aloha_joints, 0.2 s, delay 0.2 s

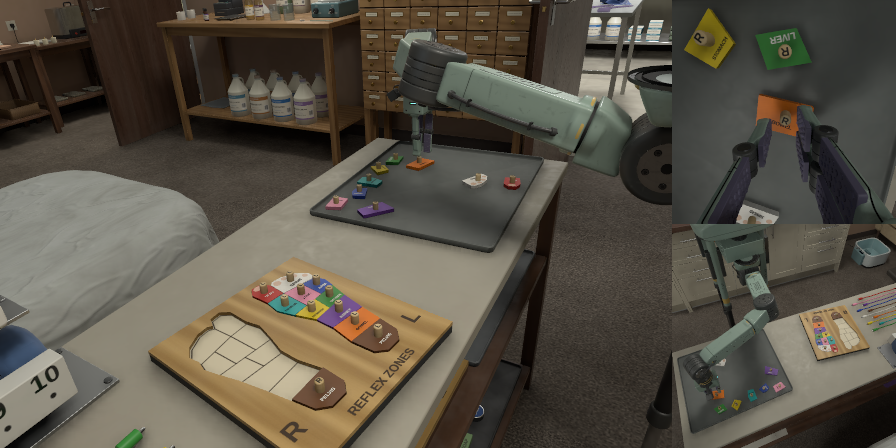R joints 2 105 98 73 73 87 -68, 707 -381 57, 0 1 -100, -10 -100 -1, 24. Torso joints 570. Base. Camera 313 778 503, 43 -77 -47, -89 -46 -7
[0.035, 1.830, 1.718, 1.277, 1.278, 1.519, -1.189, 0.20, 0.570, 0.000, 0.000, 0.000]

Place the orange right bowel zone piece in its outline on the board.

[0.035, 1.828, 1.719, 1.278, 1.283, 1.511, -1.188, 0.20, 0.570, 0.000, 0.000, 0.000]
